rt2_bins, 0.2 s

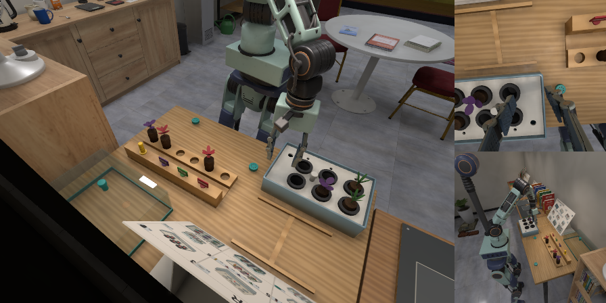R 368 351 167, 1 1 -100, 32 -95 0, 60. Camera 812 505 644, -53 -43 -73, -65 76 3

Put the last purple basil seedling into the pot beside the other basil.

0 139 92 127 128 129 139 144
